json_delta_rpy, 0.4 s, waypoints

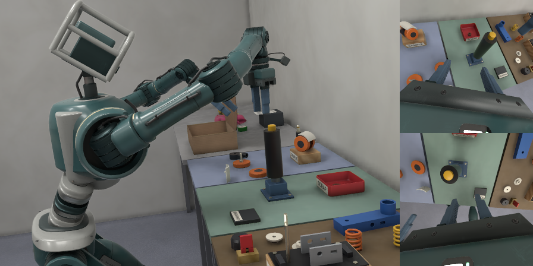R 508 -118 300, 0 1 -100, 10 -99 -1, 40. L 483 84 274, 56 -44 -70, -62 -79 0, 70. Base. Camera -45 -1345 539, 27 94 -21, 95 -30 -11

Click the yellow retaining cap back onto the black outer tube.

{"right": {"position": {"x": -3.3, "y": -1.5, "z": 1.6}, "rotation": {"roll": -0.3, "pitch": 0.1, "yaw": 0.0}}, "left": {"position": {"x": 0.1, "y": 0.3, "z": -0.2}}, "base": {"forward": 0.1, "left": 0.0, "turn_left": 0.0}}
